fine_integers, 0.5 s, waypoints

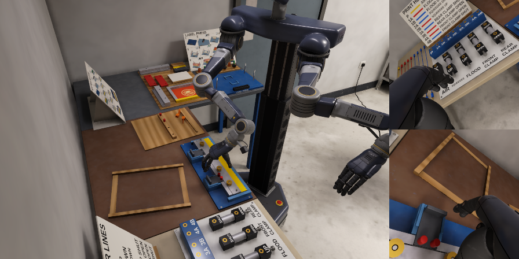R 504 65 92, -1 0 -100, 78 -63 -1, 96, tips 15 -12 123, 24 106 124, 6 106 126, -10 40 67, -21 39 59. L 401 560 273, 0 0 -100, -92 38 0, 96, tips 15 12 123, 21 -106 124, 4 -106 125, -13 -107 122, -28 -104 102. Base. Camera 1257 632 1014, -58 -55 -60, -68 73 -1
50429,6498,9164,-28314,-13501,60,9600,1528,-1195,12308,2356,10551,12438,622,10637,12577,-1007,4018,6650,-2142,3851,5932,40103,56019,27348,17402,-26099,6,9600,1507,1198,12309,2107,-10565,12424,400,-10619,12530,-1252,-10690,12154,-2812,-10437,10222,0,0,0

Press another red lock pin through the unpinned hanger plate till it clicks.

50786,-149,9329,-28915,-12203,82,7052,1544,769,12445,2361,9285,12561,618,8955,12526,-1011,4023,6647,-2159,3855,5961,40105,56034,27333,17409,-26108,7,9600,1507,1197,12309,2107,-10565,12424,400,-10618,12530,-1252,-10691,12154,-2812,-10437,10222,0,3,0
